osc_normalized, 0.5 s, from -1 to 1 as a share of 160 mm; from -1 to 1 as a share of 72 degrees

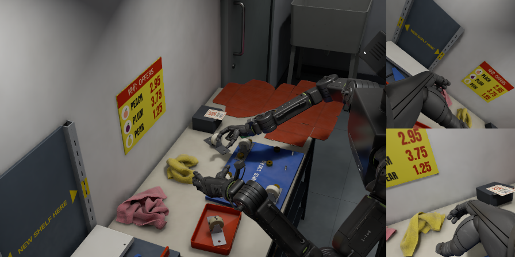R 549 -386 115, 64 51 -58, 62 -78 0, 48, tips 13 8 105, 20 69 106, 5 70 105, -9 34 55, -18 33 50. L 576 124 383, 6 -97 -22, -97 -11 22, 81, tips 13 10 103, 18 -89 104, 3 -89 105, -11 -90 102, -24 -88 86. Base. Camera 523 1166 1249, 8 -82 -56, -100 -7 -4

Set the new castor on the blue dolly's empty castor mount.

[-0.056, -0.686, -0.018, -0.004, 0.002, 0.018, -0.22, 0.000, 0.000, 0.000, 0.000, 0.000, 0.000, 0.000, 0.000, 0.000, 0.000, 0.000, 0.000, 0.000, 0.000, 0.000, 0.000, -0.002, 0.000, 0.000, 0.000, 0.000, -1.00, 0.000, 0.000, 0.000, 0.000, 0.000, 0.000, 0.000, 0.000, 0.000, 0.000, 0.000, 0.000, 0.000, 0.000, 0.000, 0.000, 0.000, 0.000]
